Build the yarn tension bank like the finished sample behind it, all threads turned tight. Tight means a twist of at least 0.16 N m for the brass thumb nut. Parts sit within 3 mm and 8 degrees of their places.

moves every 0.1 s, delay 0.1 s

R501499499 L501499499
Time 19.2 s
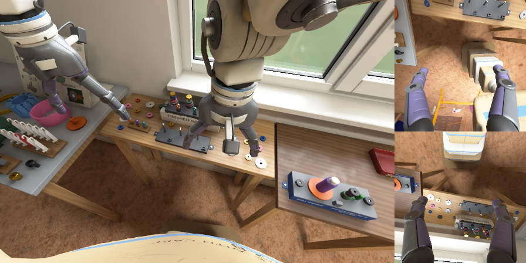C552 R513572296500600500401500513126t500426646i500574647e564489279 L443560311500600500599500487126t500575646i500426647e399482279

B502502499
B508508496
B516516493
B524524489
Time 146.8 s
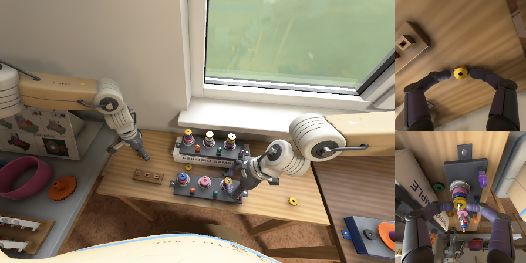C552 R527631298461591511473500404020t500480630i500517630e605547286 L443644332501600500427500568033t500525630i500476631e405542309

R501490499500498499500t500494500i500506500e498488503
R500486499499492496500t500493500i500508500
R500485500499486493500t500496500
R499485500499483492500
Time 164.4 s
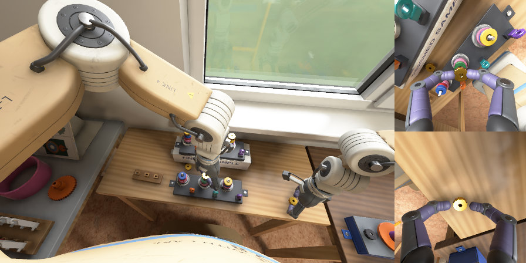C552 R582643285500600499561501579033t500475630i500524630e622539274 L507627301500600500545500411017t500518630i500484629e464524305

L503498498500549500500e507494495
L503498498500532500500
L503498498500512499500
hold
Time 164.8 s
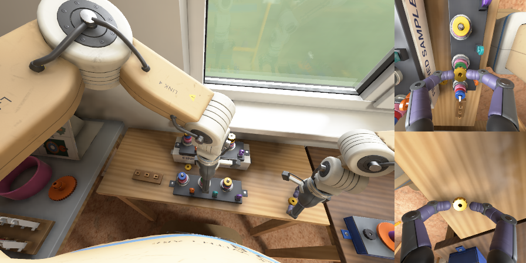C552 R582644285500600499561501579033t500475630i500524630e622539274 L507628301500600500490500400017t500517629i500484630e465523304

hold
L502498498500497500500t500487492i500523486
L502498498500491500500t500495498i500509497
L502498499500473500500t500501500i500500501
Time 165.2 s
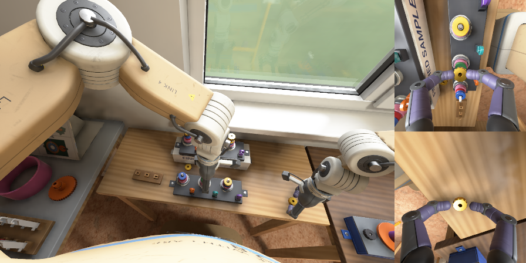C552 R582643285500600499561500579033t500475630i500524630e622539274 L508627301500600500492500400017t500518629i500484630e465523304

L502498499500455499500t500503500i500498500
L501499499500446499500t500505500i500496499
L499499499500445500500t500506501i500495499
L498498499500445500500t500503501i500495499
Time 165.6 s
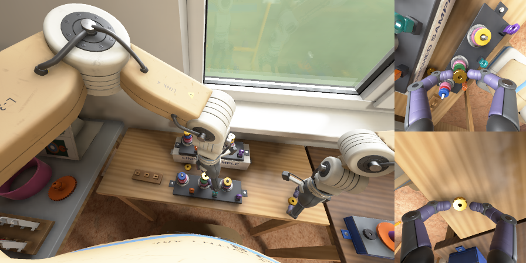C552 R582644285500600499561501579033t500475630i500524630e622539274 L508627301500600500561500421027t500523629i500479631e463528306

L498498499500446500500
L498499499501445500500t500499500i500500499
L498499499501445500500i500501500
L498499499500445500500i500502500e497508501
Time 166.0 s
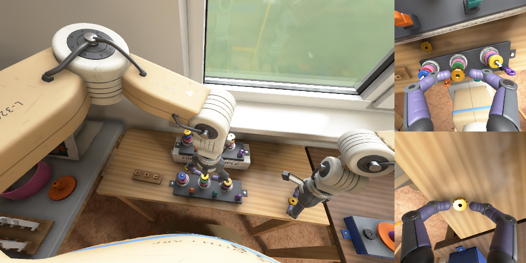C552 R582643285500600499561501579033t500475630i500524630e622539274 L508627301500600500598500479031t500524630i500476630e461532307

L498498499500446499500e499501501
L499498499500446500500e500498499
L499499499500446500500i500502500e501499499
L499499499500446500500i500501500e501502500
